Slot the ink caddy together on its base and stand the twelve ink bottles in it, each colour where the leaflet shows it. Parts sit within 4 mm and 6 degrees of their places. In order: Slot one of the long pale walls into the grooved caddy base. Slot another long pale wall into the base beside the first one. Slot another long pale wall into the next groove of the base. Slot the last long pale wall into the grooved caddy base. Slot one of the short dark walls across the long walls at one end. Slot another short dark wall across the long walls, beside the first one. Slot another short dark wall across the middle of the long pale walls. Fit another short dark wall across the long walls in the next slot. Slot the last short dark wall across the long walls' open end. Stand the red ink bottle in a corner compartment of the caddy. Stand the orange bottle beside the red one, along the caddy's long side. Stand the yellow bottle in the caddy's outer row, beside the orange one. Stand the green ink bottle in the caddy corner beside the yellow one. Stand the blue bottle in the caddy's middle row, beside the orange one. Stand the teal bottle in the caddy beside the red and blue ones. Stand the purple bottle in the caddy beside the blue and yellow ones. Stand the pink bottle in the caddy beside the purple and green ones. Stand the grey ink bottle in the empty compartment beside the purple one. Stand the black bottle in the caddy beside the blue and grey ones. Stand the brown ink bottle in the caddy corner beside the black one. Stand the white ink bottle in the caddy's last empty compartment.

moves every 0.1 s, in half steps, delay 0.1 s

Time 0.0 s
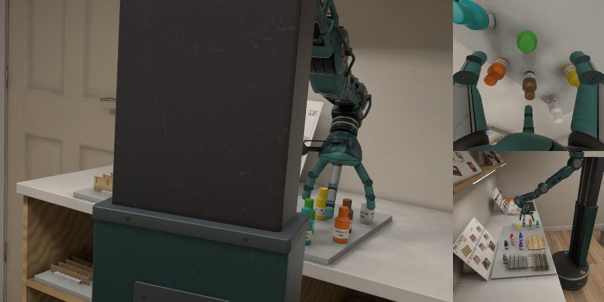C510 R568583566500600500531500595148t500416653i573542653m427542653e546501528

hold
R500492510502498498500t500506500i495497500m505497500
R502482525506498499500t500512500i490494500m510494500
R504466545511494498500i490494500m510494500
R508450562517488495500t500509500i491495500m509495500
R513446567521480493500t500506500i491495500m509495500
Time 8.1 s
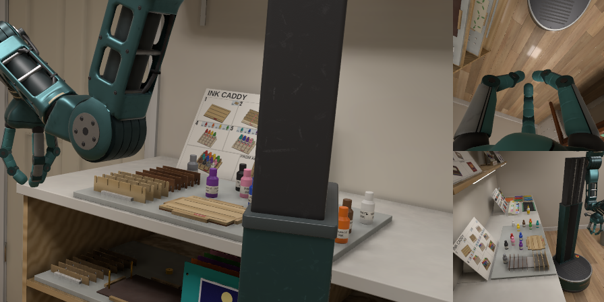C510 R418567510500600500450500414017t500483652i514508652m486508652e461535461

B542498438
B546497433
B550497428
R497502504 B553496424
B556496421
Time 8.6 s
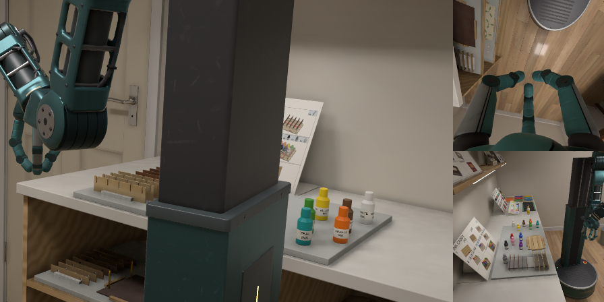C510 R413567534500600500431500428017t500483652i514508652m486508652e444535476

R502500502500502500500 B557495418
B558495417
B559495416
B558495418
B557495418
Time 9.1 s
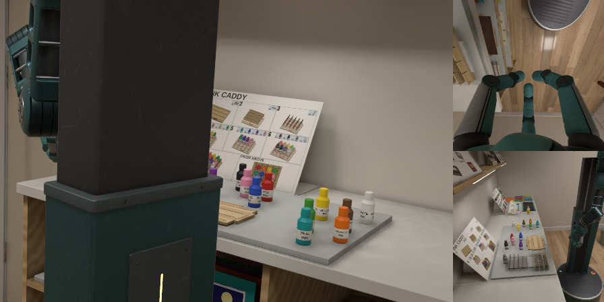C510 R415567567500600500411500454017t500483652i514508652m486508652e427535501

B556495421
B555496423
B551496428
B548496431
B544497437
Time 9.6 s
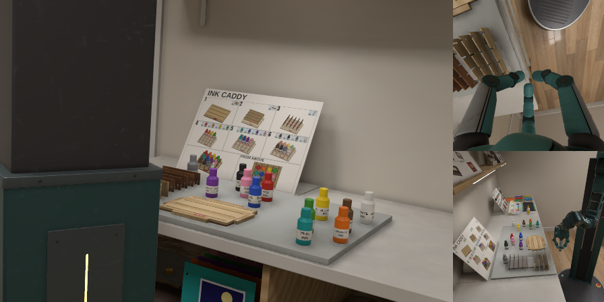C510 R426567595500600500402500481017t500483652i514508652m486508652e419535529

B539497445
R500500498 B534498452
B529498459
B524498467
B518499475
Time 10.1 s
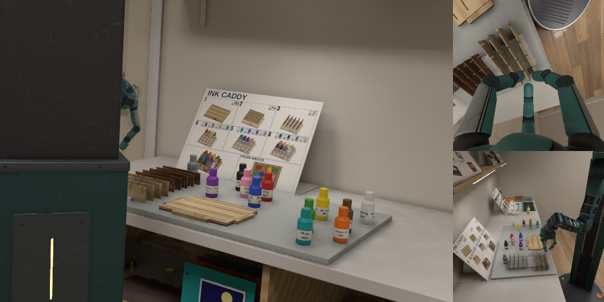C510 R437567612500600500400500500017t500483652i514508652m486508652e418535549

R500498498500498500500 B512499484
R498498498 B506499492
hold
hold
hold
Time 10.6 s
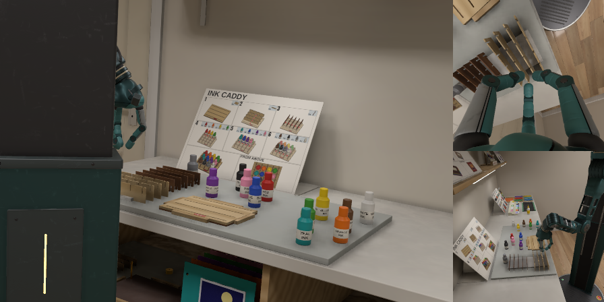C510 R439567615500600500400500502017t500483652i514508652m486508652e418535555

hold
hold
hold
hold
hold
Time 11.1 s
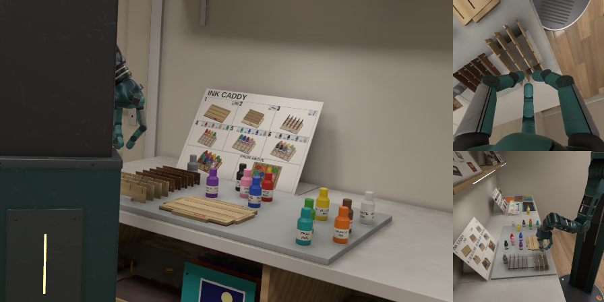C510 R439567615500600500400500503017t500483652i514508652m486508652e418535555

R501510492
R502524486
R502540478
R502550474
R502554476
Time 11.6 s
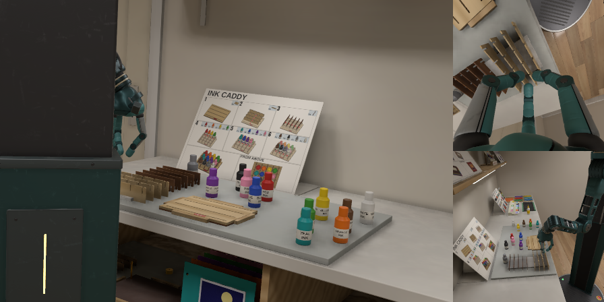C510 R440573612500600500400500503017t500483652i514508652m486508652e418536551

R503554482
R502544490
R501530496
R500514500
R500506500
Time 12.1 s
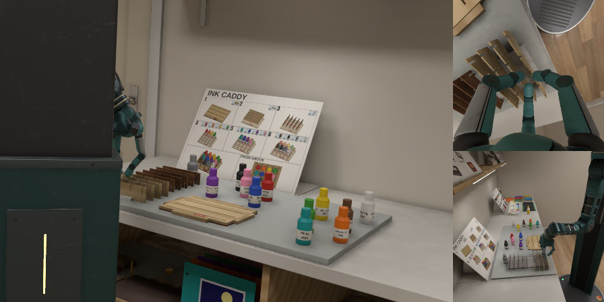C510 R440584608500600500400500503017t500483652i514508652m486508652e418537544

hold
hold
hold
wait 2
R500514500
R500528498t500503500i498499500m501499500
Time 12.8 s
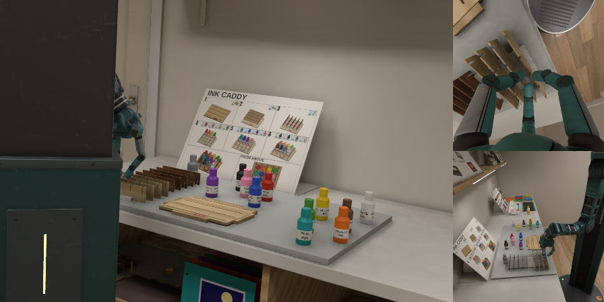C510 R440585609500600500400500503017t500483652i514508652m486508652e418537544

R500534498t500505500i497498500m503498500
R500530500
R500520500t500505500i496498500m504498500
Rt500505500i496498500m504498500
Rt500505500i496498500m504498500
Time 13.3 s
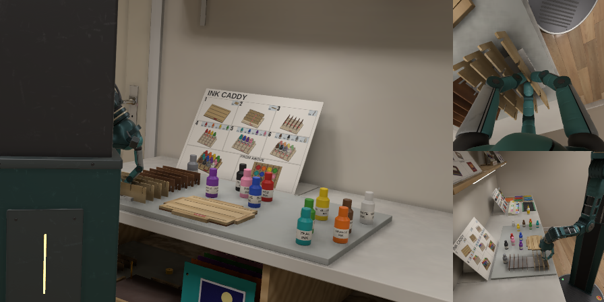C510 R440592608500600500400500503008t500489652i511506652m489506652e417538543

Rt500505500i501500500m504498500
Rt500505499m504498500
Rt500504499m504498500
Ri497498499m501499499
Rt500514492i482490489m516491489
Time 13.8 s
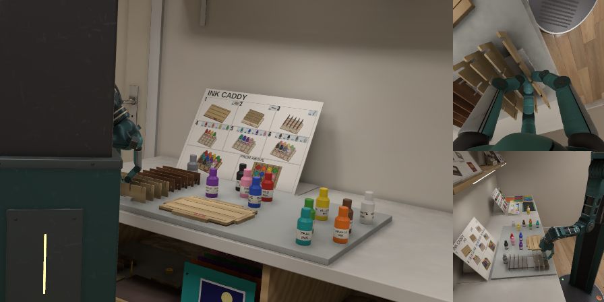C510 R440592608500600500400500503004t500493653i512507653m492504653e417538543

Rt500525483i469482476m529483475
Rt500532475i462478464m536479463
R500496500
R500480500i464479466
R500460500
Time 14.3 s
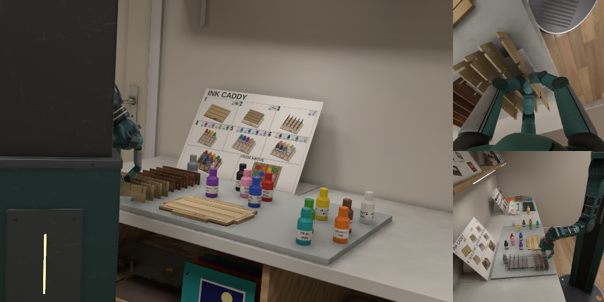C510 R440591608500600500400500503000t500495652i509505651m495503651e417538543

R500436500m534480465
R506418499
R531418497500500502500
R562432494
R589460491499500504500
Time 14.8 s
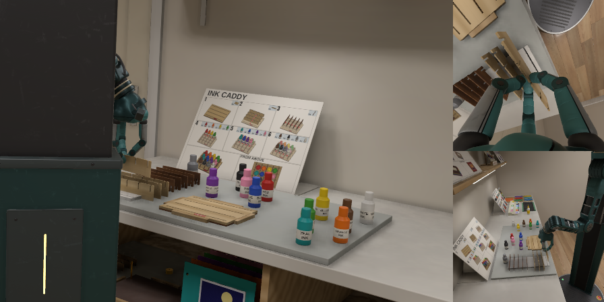C510 R445573608499600501400499503000t500495652i509505651m495503651e418537546

R603486489499500504500
R609500490499500504500
R609502490499500504500
R609500490499500504500
R610500488
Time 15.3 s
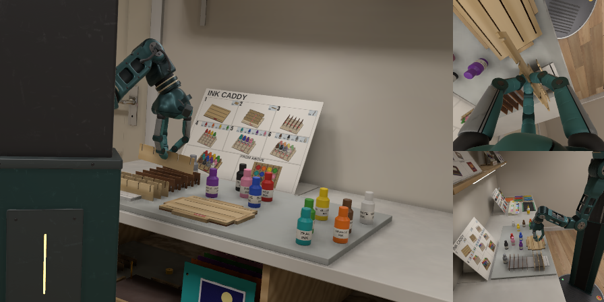C510 R472570605494600500400494503000t500495652i509505651m495503651e426536551

R610500488500500502500
R609502490502500502500
R603516491502500502500
R591534491500500502500
R558558494
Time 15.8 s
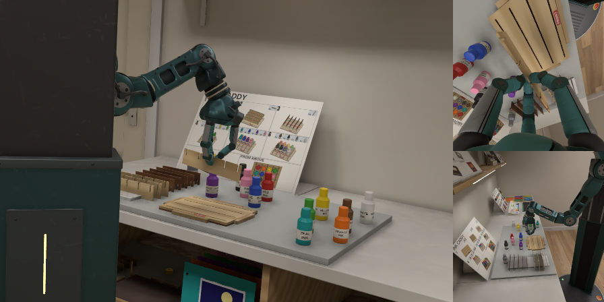C510 R500572602491600500400491503000t500495652i509505651m495503651e441531557

R523574498
R502568502502500498500
R496548501
R498524500
R498508500
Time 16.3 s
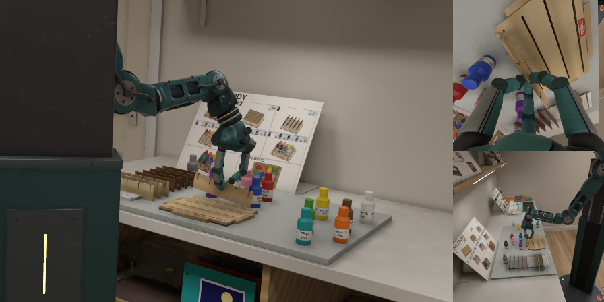C510 R505587601490600500401490503000t500495652i509505651m495503651e444530558

hold
hold
hold
hold
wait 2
R498502498503498494500
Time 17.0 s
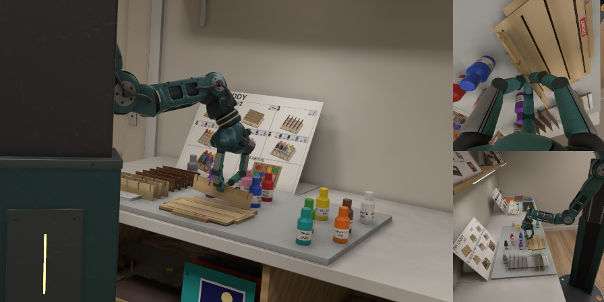C510 R505587601491600501400491503000t500495652i509505651m495503651e444530557

R496504497506498491500
R494506497503498492500
R498508500
R502508502
R505504505
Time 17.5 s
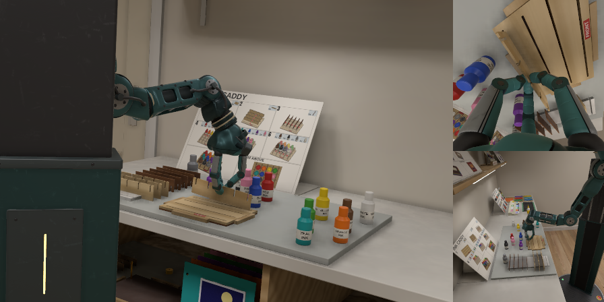C510 R504589601495600503400495501000t500495652i509505651m495503651e441531555

R507502507
R505502505
R502500498
R503500492500500498500
R501504494497500495500
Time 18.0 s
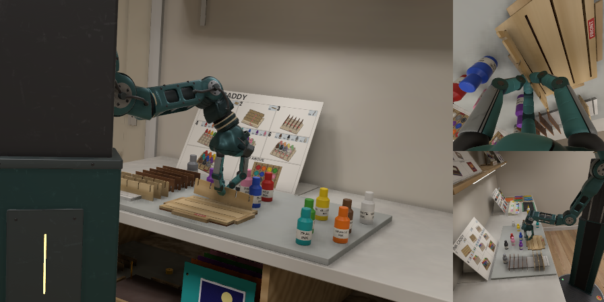C510 R506589602496600503400495501000t500495652i509505651m495503651e442531556

R498508498495500493500
R496508501495500491500
R496508501495500491500
R498508502
R498506502
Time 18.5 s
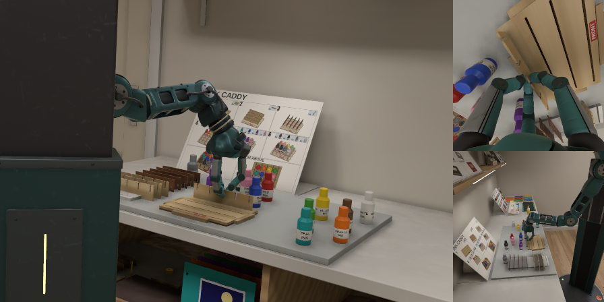C510 R505591601502600499400502501000t500495652i509505651m495503651e440532556

hold
hold
Rt500524483i471483476m528484475
Rt500509495i489494494m511494493
Rt500499500i500500501m499500500
Rt500499500i501500500
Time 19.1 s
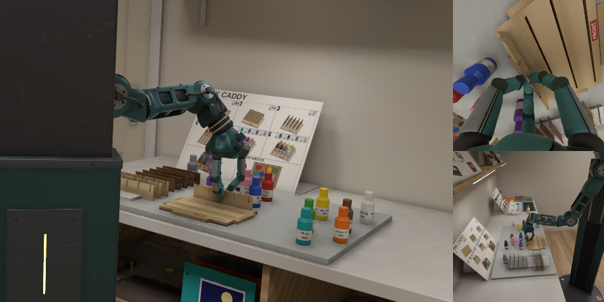C510 R505591602502600499400502501000t500494652i509505652m494503651e440532556

Rt500498500i501501500m499501500
Rt500498499m499501499
Rt500493499i504502499m496502499
Rt500491499i506504499m494503500
Rt500492500i507504499m494504501
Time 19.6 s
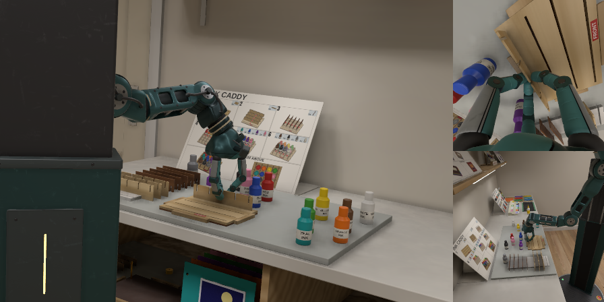C510 R505591602502600499400502501008t500488652i513507652m491505651e440532556

Rt500496501i503502501
Rt500499501i499500501m498501501
Ri497498501
Rt500501500
hold
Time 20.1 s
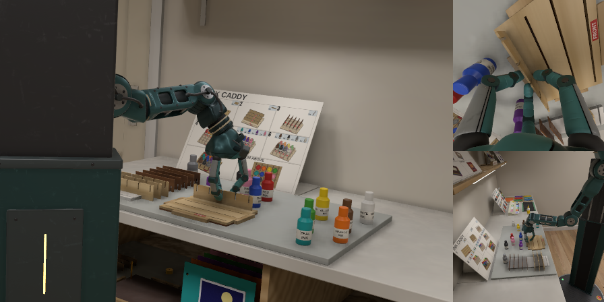C510 R505591602502600499400502501018t500483653i516509652m485508652e440532556

hold
R500498500
R500496500
R500482500
R498464500
R494442501
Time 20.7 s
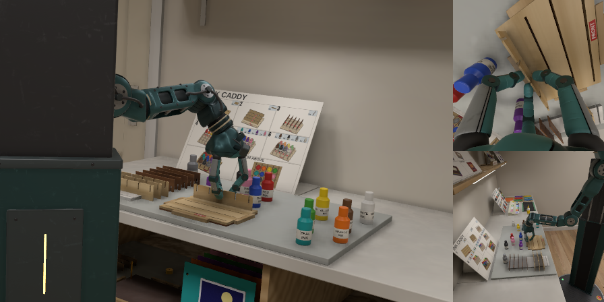C510 R505590601502600499400502501017t500483652i515508652m485508652e440532556

R485430504
R454446510
R420472517
R401490520500502502500
R399498519
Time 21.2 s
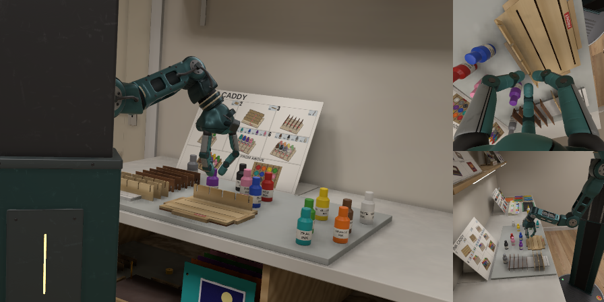C510 R496577604502600499400502501017t500483652i515508652m486508652e435533555

R397502521
R399502521500500502500
R401500522501500504500
R399500521
R399500519
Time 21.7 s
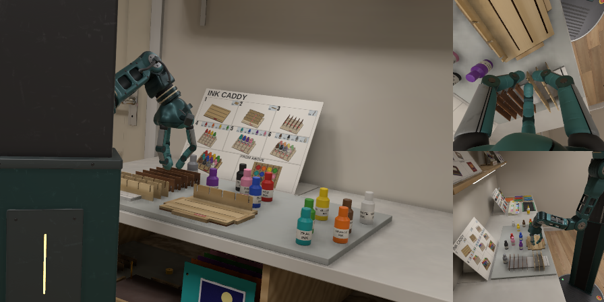C510 R469576609502600500400502502017t500483652i515508652m486508652e425536551

R401504520
R416520518
R435536513500502502500
R464540508
R487534504
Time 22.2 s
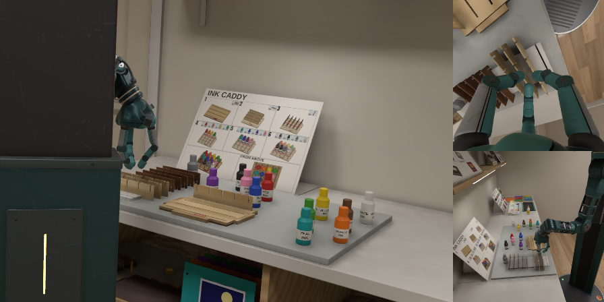C510 R446580614501600500400501503017t500483652i515508652m486508652e419536551

R498520502
hold
hold
hold
hold
hold
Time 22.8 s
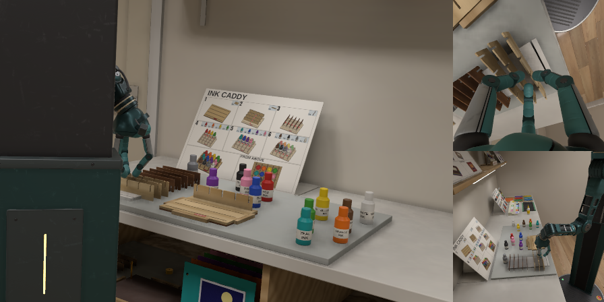C510 R444585614500600500400500503017t500483652i515508652m486508652e419536550

hold
R500514500
R500528500500498500500t500503500i498499500m502499500
R500534500t500505500i496498500m504498500
R500530500t500505500
R500518500t500505500i496497500m504497500
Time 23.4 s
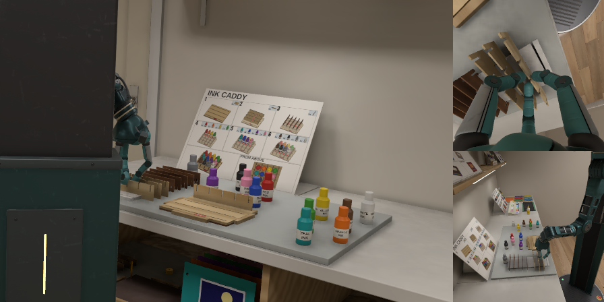C510 R444590615500600500400500502012t500487652i513507653m488507653e419536550

Rt500505500i496497500m504497500
Rt500505500i495497500m504497500
Rt500499500i500500499m505497500
Ri500500499m505497500
Rt500513493i483490489m515491490
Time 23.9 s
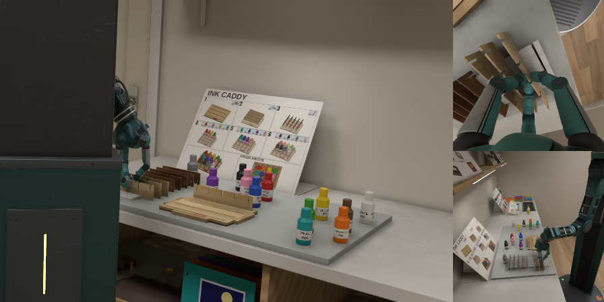C510 R444591615500600500400500502005t500490653i511506654m492505653e419536550

Rt500526485i468482476m528484476
Rt500533476i460477462m536479461
Rm535480463
R500500500i462478463
R500498500t500529478
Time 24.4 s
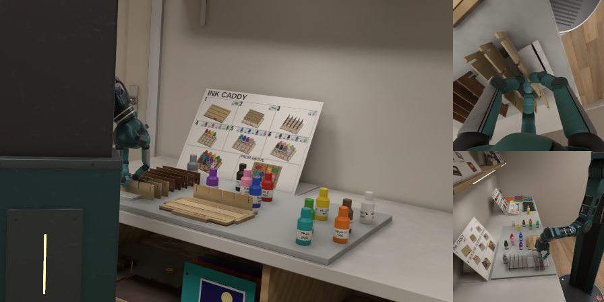C510 R444592614500600500400500502000t500494651i509505652m495503652e419536550

R500484500
R500464500
R500440500
R504422499
R522416492500500502500
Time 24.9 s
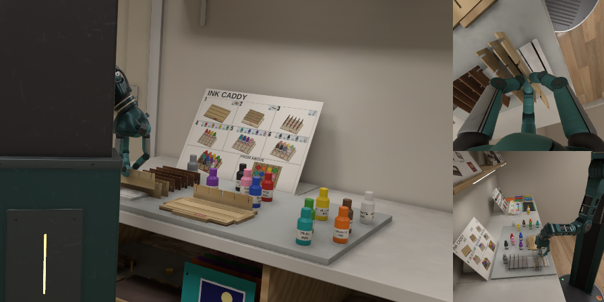C510 R444582614500600500400500502000t500494651i509505652m495503652e419536550

R545426483
R572456472499500504500
R591482465501500504500
R598496462501500504500
R598500462
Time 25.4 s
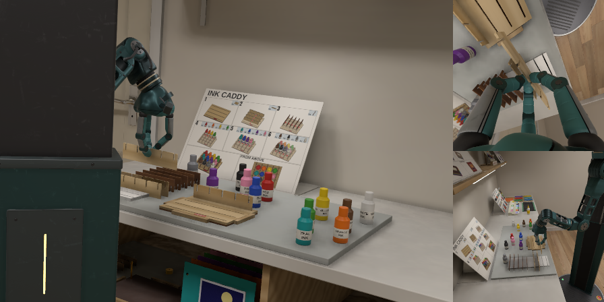C510 R461569608497600501400497502000t500494651i509505652m495503652e423536551

R598502462502500502500
R597500464501500504500
R597498464
R595502463500500502500
R589520464502502502500
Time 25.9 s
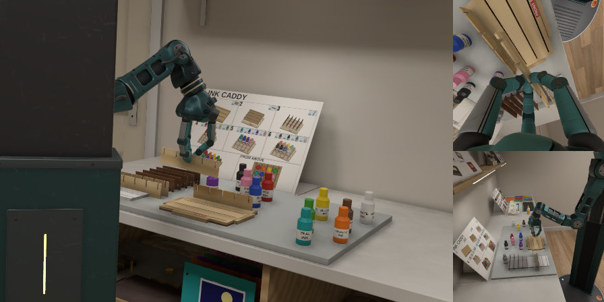C510 R486570598493600502400493502000t500494651i509505652m495503652e432535551

R576540470
R546560481500500500500
R517572493
R500562500
R498544502
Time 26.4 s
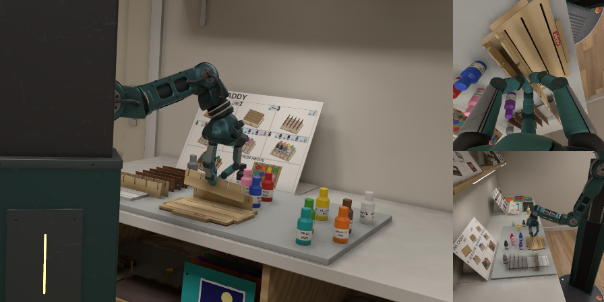C510 R500583593491600502400491502000t500494651i509505652m495503652e438534550

R498522500
hold
R500500500
hold
hold
hold
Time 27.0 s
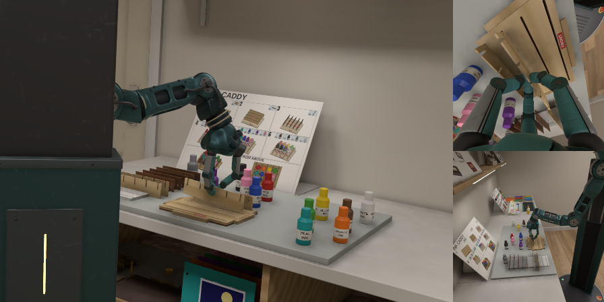C510 R500587593492600502400492503000t500494651i509505652m495503652e437534550

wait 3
R500502502502502500500
R500506502
R500510502
R502508502
R503504505
